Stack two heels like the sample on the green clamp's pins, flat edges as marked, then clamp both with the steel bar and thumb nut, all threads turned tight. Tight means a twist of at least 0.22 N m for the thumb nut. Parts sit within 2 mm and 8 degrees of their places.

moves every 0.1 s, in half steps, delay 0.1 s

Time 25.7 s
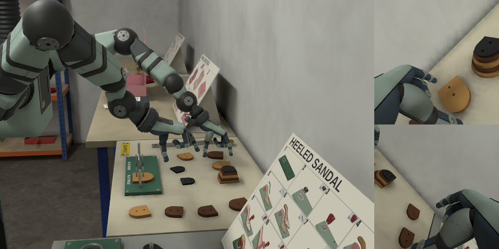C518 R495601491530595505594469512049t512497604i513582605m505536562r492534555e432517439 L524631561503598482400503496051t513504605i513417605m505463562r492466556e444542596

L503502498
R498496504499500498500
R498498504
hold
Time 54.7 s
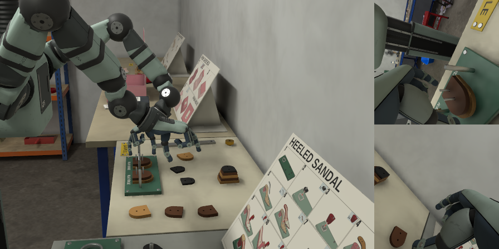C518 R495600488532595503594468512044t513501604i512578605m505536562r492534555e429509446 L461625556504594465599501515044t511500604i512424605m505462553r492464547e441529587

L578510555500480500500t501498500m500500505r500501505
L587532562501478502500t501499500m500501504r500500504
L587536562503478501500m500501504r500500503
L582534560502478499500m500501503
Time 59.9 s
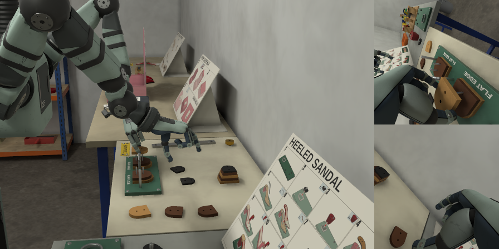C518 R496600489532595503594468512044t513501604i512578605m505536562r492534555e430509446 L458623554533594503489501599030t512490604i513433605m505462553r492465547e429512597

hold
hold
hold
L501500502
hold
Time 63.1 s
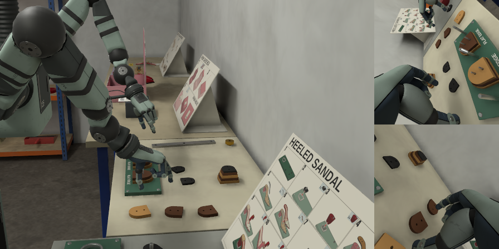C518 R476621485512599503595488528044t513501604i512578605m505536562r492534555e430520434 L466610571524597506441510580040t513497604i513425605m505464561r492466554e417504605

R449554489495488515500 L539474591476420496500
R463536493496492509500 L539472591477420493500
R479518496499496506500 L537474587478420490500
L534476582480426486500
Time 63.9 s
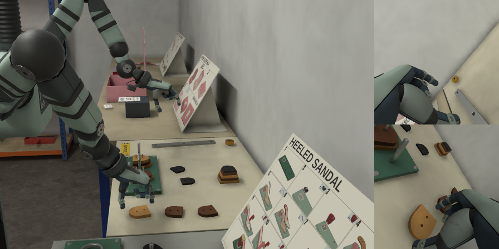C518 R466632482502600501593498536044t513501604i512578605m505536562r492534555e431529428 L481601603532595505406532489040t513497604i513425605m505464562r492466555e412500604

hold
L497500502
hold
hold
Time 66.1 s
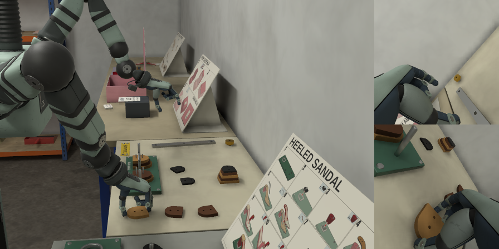C518 R466638483502600500594498535036t512504604i512568605m505536562r492534555e435535429 L481601603532595505406532488040t513497604i513425605m505464562r492466555e413500602

Ri500495500
Rt500505501i500498500
Rt501511500i501493499m500500499r500500499
R497490499t501517499i501488498m500500497r500500497
R497466499t501518499i502487498
R499438506502492499500t501517499i502486498m500500497
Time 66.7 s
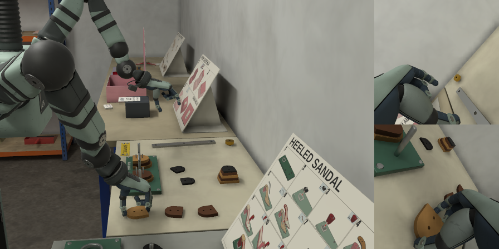C518 R466637483502600500594499535033t512505604i512566605m505537561r492534554e435534429 L481601603532595505406532488040t513497604i513425605m505464562r492466555e413500602

R495416515502476499500i502485498m500500497r500500498
R494422525500456500500r500500498
R494446532498438501500m500500497r500500498e461480486
R497468537498430501500
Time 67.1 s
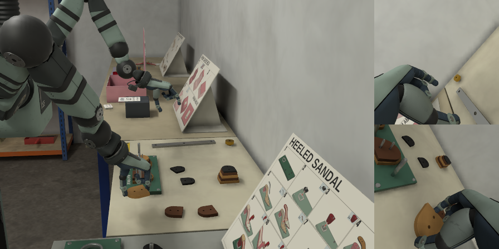C518 R465622486502600501586498551032t513506605i513566605m505537557r492534551e425522428 L481601603532595505406532488040t513497604i513425605m505464562r492466555e412500602

R498480539500428500500m500500498r500500498
R496488540500426500500m500500498
R492492540500426500500
R492494540500428500500m500501498r500501498
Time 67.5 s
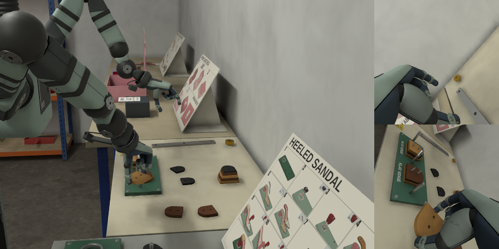C518 R465618494501600501548498588032t512506605i513566605m505537555r492534549e425522428 L481601603532595505406532488040t513497604i513425605m505464562r492466555e412500602

R495496541500428500500
R495496541500426500500
R495496541500428500500
R494496539500428500500r500501500
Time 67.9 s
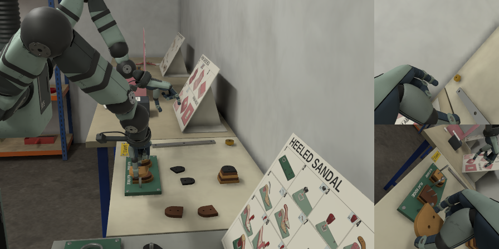C518 R464617502501600502495499600033t512506605i513566605m505538553r492535547e434520438 L481601603532595505406532488040t513497604i513425605m505464562r492466555e412500602

R494496539500428500500
R494496539500428500500
R494496539500428500500
R495496541500428500500
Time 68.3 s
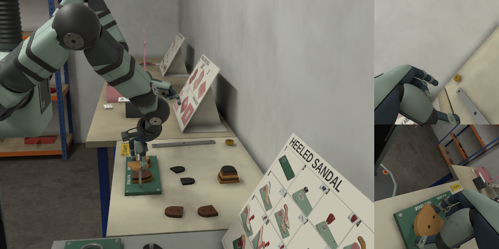C518 R463616511500600502444499583033t512506605i513566605m505538553r492536547e443519455 L481601603532595505406532488040t513497604i513425605m505464562r492466555e412500602

R495496541500428500500
R494498539500426500500
R494500539500428500500
R493506537500430500500
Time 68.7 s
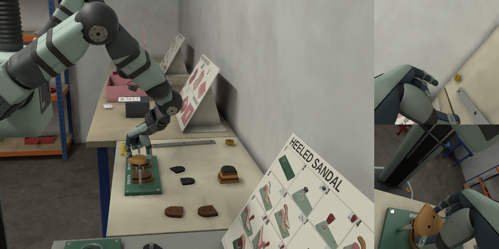C518 R463616519499600502409498542033t512506605i513566605m505538553r492536547e448519476 L481601603532595505406532488040t513497604i513425605m505464562r492466555e412500602

R493512535499434498500
R495520526501446497500
R496530517502468499500
R497528507500486500500
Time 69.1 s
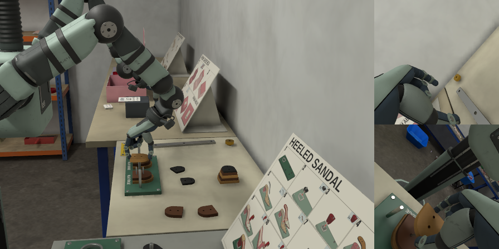C518 R462619527499600501400499495033t512506605i513566605m505538553r492536547e447521497 L481601603532595505406532488040t513497604i513425605m505464562r492466555e412500602

R500516500
hold
hold
hold
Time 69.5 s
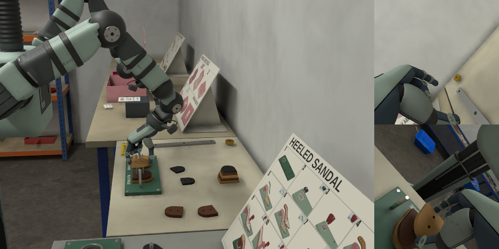C518 R462623528498600501401499489033t512506605i513566605m505538553r492536547e448524501 L481601603532595505406532488040t513497604i513425605m505464562r492466555e412500602

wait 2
R498498497
hold
R498498497500498500500
hold
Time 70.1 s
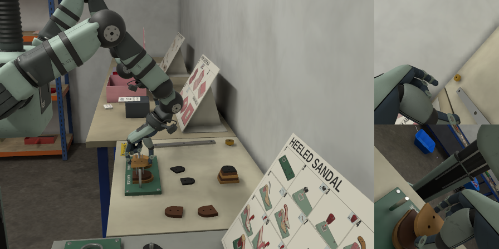C518 R462622527498600501401499489033t512506605i513566605m505538553r492536547e448524500 L481601603532595505406532488040t513497604i513425605m505464562r492466555e412500602

hold
R502504499502500499500
R504508500504502500500
R502510499504502500500
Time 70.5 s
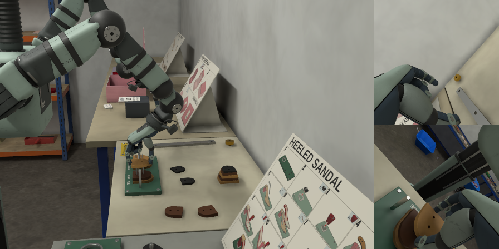C518 R462623528499600502401499488033t512506605i513566605m505538553r492536547e448524501 L481601603532595505406532488040t513497604i513425605m505464562r492466555e412500602

R499512498
R499514498
R499516498
R499522498
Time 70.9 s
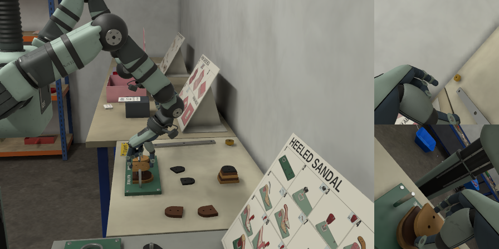C518 R462626528499600503401499489033t512506605i513566605m505538553r492536547e449526500 L481601603532595505406532488040t513497604i513425605m505464562r492466555e412500602

R497528499t502516499
R497520499
hold
hold
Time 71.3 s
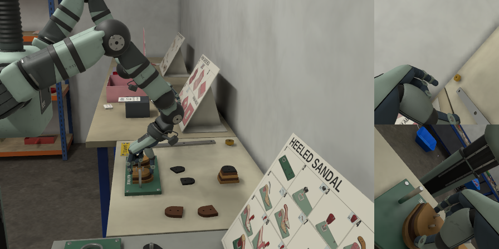C518 R462630528499600503401499489033t513506605i513566606m505538553r492536547e450529502 L481601603532595505406532488040t513497604i513425605m505464562r492466555e412500602

Rt501512499i500489498
R498498497t500504500i500496500
Rt500499500i500501500
R499498498
Rt500499500i501501500
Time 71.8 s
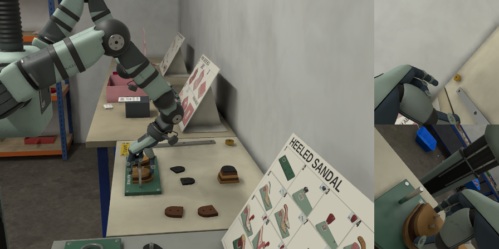C518 R462630528499600503401499489035t513505605i513567606m505538553r492536547e450529502 L481601603532595505406532488040t513497604i513425605m505464562r492466555e412500602

R497494499
R497474499t500498500i500502500
R498448497t500495500i500506500m500499502r500499502
R504424488502500496500t500496500i500507500m500500505r500499504e482450471
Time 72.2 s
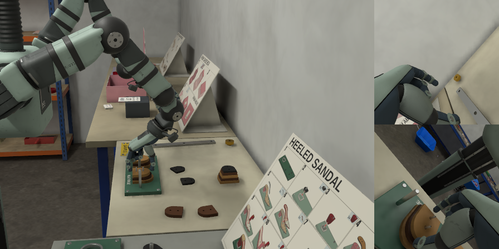C518 R462627528499600503401499489037t513504605i513569606m505538553r492536547e450528501 L481601603532595505406532488040t513497604i513425605m505464562r492466555e412500602

R510416475504502491500t499499500m500500505r500498505
R526446447505506481500i499502500m500500505r500499505
R542486420504508472500t499503500m500500505r500499504
R551518408500510474500m500499504r500500503
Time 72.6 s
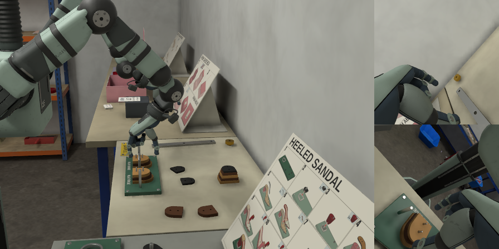C518 R467614520509599506401510492042t513501605i513575606m505537559r492534553e444515495 L481601603532595505406532488040t513497604i513425605m505464562r492466555e412499602

R555532405494512483500
R557538406482512497500
R558538408470512512500m500500501e547572518
R558542415462514526500e558606518
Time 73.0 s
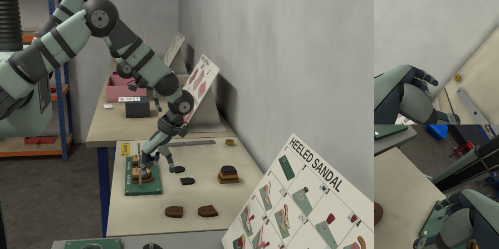C518 R479621499517598496401517499040t512503605i512575606m505536562r492534555e446517492 L481601603532595505406532488040t513497604i513425605m505464562r492466555e412500602

R554544424462512530500e560628506
R535544446471508522500
R516540469484504512500
R503522489493502504500
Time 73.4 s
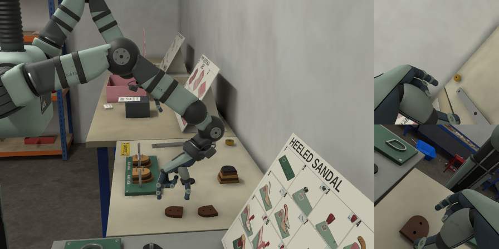C518 R489630485498596473400499505040t512504605i512575606m505536563r492534555e457539493 L482601603532595505406532488040t513497604i513425605m505464562r492466555e412500602

R498506497
hold
hold
hold
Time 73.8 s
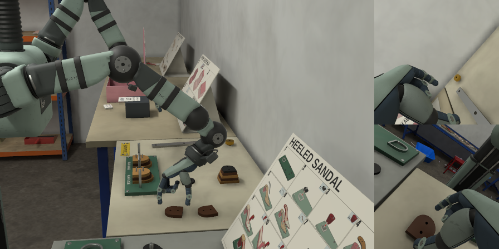C518 R489632484496596471400498505040t512504605i512575606m505536563r492534555e458544493 L481601603532595505406532488040t513497604i513425605m505464562r492466555e412499602

R497500499
R497506499500502500500
R499516498499504498500
R500524496501504497500
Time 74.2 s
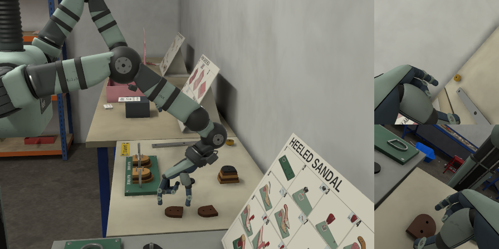C518 R489633484496596471400498506040t512504605i512575606m505536563r492534555e458545493 L481601603532595505406532488040t513497604i513425605m505464562r492466555e412499602

R499524498
R497520499500502500500t500502500i500498500
R497512499t500504500i500497500
R497506499
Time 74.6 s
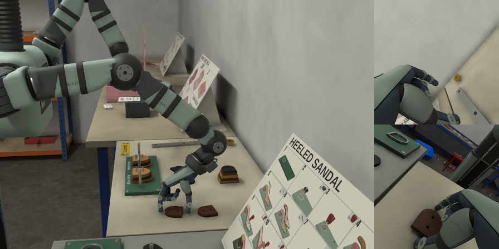C518 R489638483496596471400499508039t512504605i512574606m505536563r492534555e459548492 L481601603532595505406532488040t513497604i513425605m505464562r492466555e412499602

Ri500497500
Rt500504500i500497500
hold
Ri500497500
Rt500505500i500496500
hold
Ri500496500
Rt499505500i500496500
Ri500496500
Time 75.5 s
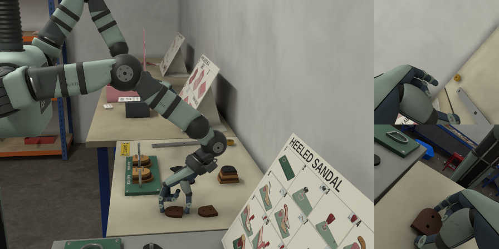C518 R490638484497596471400499508034t513507604i513570606m505536563r492534555e459549492 L481601603532595505406532488040t513497604i513425605m505464562r492466555e412500602

Rt499505500i500496500
Ri500496500
Rt499505500i500495500
hold
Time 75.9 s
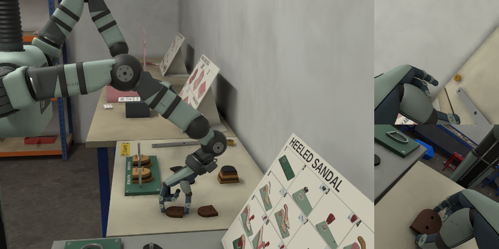C518 R489638484497596471400499508030t513509605i513568606m505536563r492534555e459549492 L481601603532595505406532488040t513497604i513425605m505464562r492466555e412500602

Rt499505500i500495500
Rt499503500i500497500
R496490498t500509499i501492499m500500498r500500499
R497464499501502502500t500514498i501486497m500500497r500500497
R494438509500518500500t501515498i502486497
R483430522500546500500t501516498i502485497m500500497
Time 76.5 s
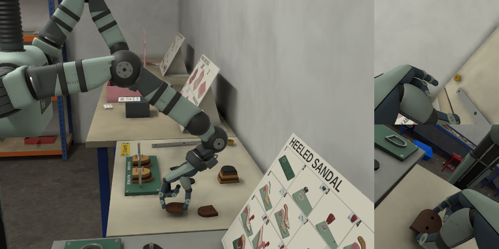C518 R490633484495596471401498510028t513511604i513565605m505536560r492534553e459547492 L481601603532595505406532488040t513497604i513425605m505464562r492466555e412500602

R477442531500566500500m500500497r500500498
R476462534500574500500i501485498r500500498
R477478535502578499500m500500497r500500498
R478486537502578499500
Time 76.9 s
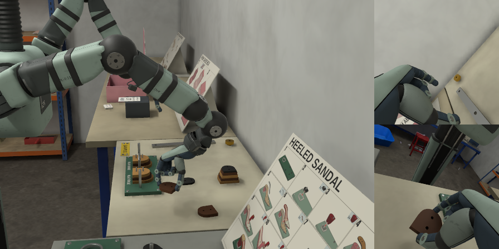C518 R485623491483596476417499555027t513511605i513565605m505536557r492534551e457536479 L481601603532595505406532488040t513497604i513425605m505464562r492466555e412499602

R476488538500578500500m500500497r500500498
R474490537501578502500
R473492536503578501500
R475492536502578499500m500501499r500501498
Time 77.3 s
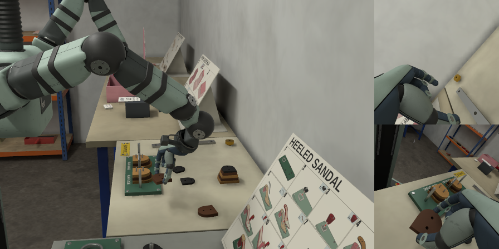C518 R480621500472596489461499592027t513511605i513565605m505536554r492534549e453533460 L481601603532595505406532488040t513497604i513425605m505464562r492466555e412499602

R474490537500578500500e462510411
R474490537500578500500
R474492537500578500500
R474492537500578500500m500501499r500501499
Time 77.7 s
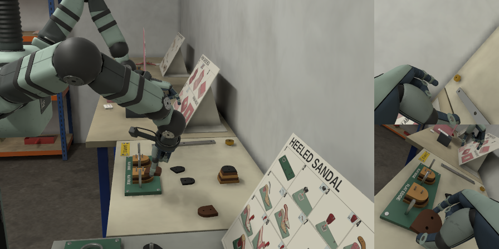C518 R474619508471596506518499598028t513511605i513565605m505537553r492535547e445534441 L481601603532595505406532488040t513497604i513425605m505464562r492466555e412499602

R474490537500578500500
R475490539502578499500
R473492540500578500500
R473494540500578500500
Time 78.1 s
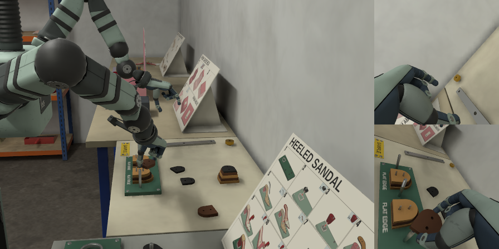C518 R469617517479595521569499573028t513511605i513565605m505538552r492536546e439534433 L481601603532595505406532488040t513497604i513425605m505464562r492466555e412500602

R474500537499574498500
R478504532499564498500
R481506530502556499500
R484518524502542499500
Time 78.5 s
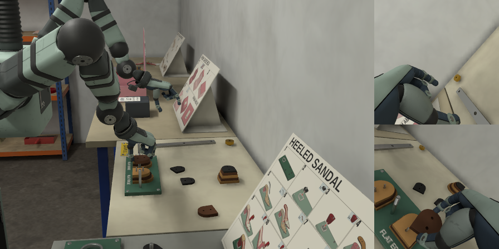C518 R464618524491596528595500530028t513511605i513565605m505538552r492536546e445526448 L481601603532595505406532488040t513497604i513425605m505464562r492466555e412500602

R489530516502528499500
R494526506500516500500
R497512499
hold
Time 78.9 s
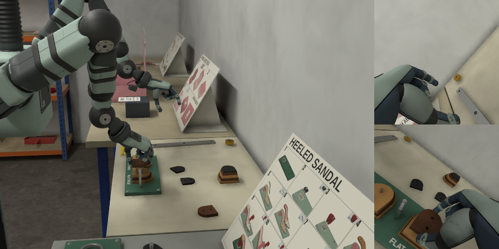C518 R463623527497596529599500513028t513511605i513565605m505538552r492536546e450523470 L481601603532595505406532488040t513497604i513425605m505464562r492466555e412500602

hold
R498500501
R498504504499500503500
R498508504t502516498
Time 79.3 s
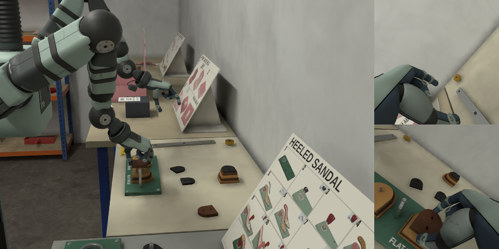C518 R463623527496596529599500512028t513511605i513565605m505538552r492536546e450523471 L481601603532595505406532488040t513497604i513425605m505464562r492466555e412499602

R498512501
R499514498e510520494
R499514498
R497514499
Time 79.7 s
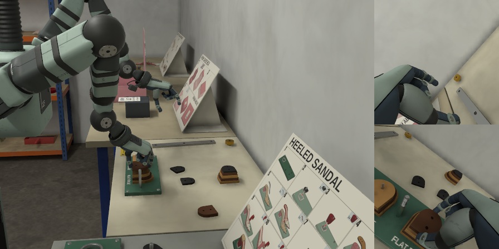C518 R463626528495596529599501512028t514511605i513565605m505538552r492536546e452525471 L481601603532595505406532488040t513497604i513425605m505464562r492466555e412500602

R497514499
hold
hold
R497500499
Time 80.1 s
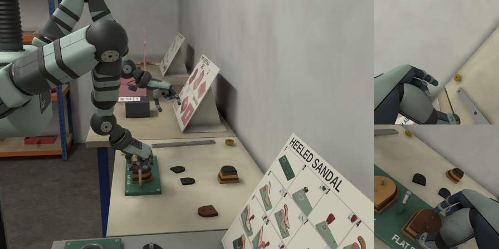C518 R463628528496596529599501512028t514511605i513565605m505538552r492536546e453528471 L481601603532595505406532488040t513497604i513425605m505464562r492466555e412500602

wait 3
Rt500508499i500492499
R497498499t500499500i500499500
Ri500501500
hold
Rt500499500i500501500
R498494501
R498472501t500496500i500504500
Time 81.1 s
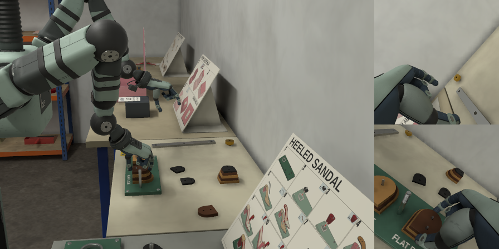C518 R463628527495596529599501512031t514509605i513567605m505538552r492536546e453528471 L481601603532595505406532488040t513497604i513425605m505464562r492466555e412500602

R502446496499500498500t499494500i500508500m500499504r500499504
R520436479493498488500t499495500m500500505r500499505
R540444459487496480500m500498507r500499506
R564478440480494472500m500499506r500499505
